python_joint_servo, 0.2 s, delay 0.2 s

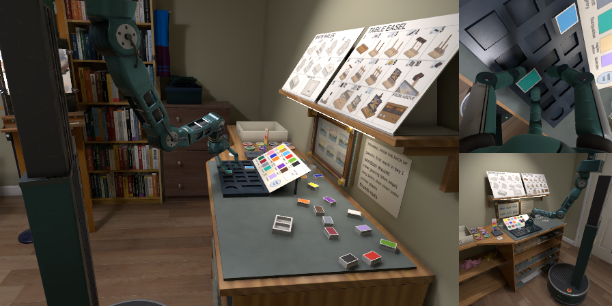R joints -29 20 80 19 -76 98, 519 223 870, 40 -18 -90, 17 -95 27, 40, tips 0 -27 152, 26 15 152, -24 14 153. Torso joints 761. Base. Camera 45 -893 1361, 37 87 -32, 92 -38 3
arm.servo_j([-0.505, 0.342, 1.404, 0.332, -1.331, 1.707])
arm.gripper.move(0.040)
arm.move_thumb(0.000, -0.027, 0.152)
arm.move_index(0.026, 0.015, 0.152)
arm.move_middle(-0.024, 0.014, 0.153)
torso.move(0.761)
base.move(0.000, 0.000, 0.000)

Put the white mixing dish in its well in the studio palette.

arm.servo_j([-0.446, 0.275, 1.621, 0.381, -1.386, 1.764])
arm.gripper.move(0.074)
arm.move_thumb(0.000, -0.046, 0.153)
arm.move_index(0.040, 0.023, 0.152)
arm.move_middle(-0.040, 0.023, 0.153)
